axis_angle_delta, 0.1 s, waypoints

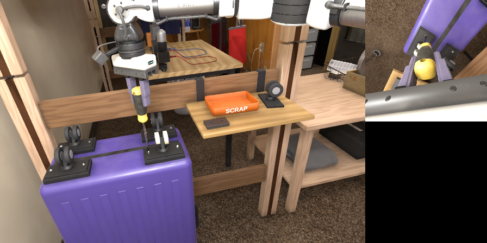R 881 -144 854, -1 0 -100, 96 -26 -1, 31. Base. Camera 568 364 1101, 32 -82 -48, -94 -32 -7

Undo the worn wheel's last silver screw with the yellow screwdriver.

position: -0.3 0.3 0.1; rotation: 0.00 0.00 -1.00 44.1; gripper: 2.4
base: 0.0 0.0 0.0
